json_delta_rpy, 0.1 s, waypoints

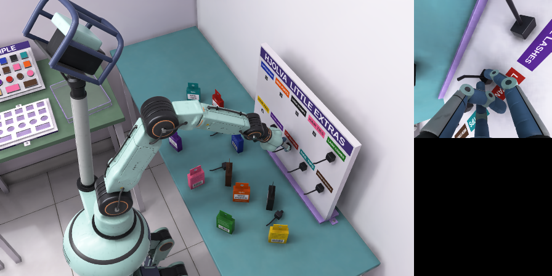R 629 -51 992, 62 1 -79, 79 0 62, 23, tips 0 29 102, 15 2 151, -15 3 150. Base. Camera -35 -839 2231, 26 59 -76, 91 -42 -2

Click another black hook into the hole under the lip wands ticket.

{"arm": {"position": {"x": 18.4, "y": -0.1, "z": -4.2}, "rotation": {"roll": 0.4, "pitch": 0.1, "yaw": 0.0}, "grip": 0.05, "thumb": {"thumb_x": 0.0, "thumb_y": -0.1, "thumb_z": 0.0}, "index": {"index_x": -8.6, "index_y": 3.6, "index_z": -2.1}, "middle": {"middle_x": 9.5, "middle_y": 3.1, "middle_z": -2.5}}, "base": {"forward": 0.1, "left": 0.0, "turn_left": 0.0}}
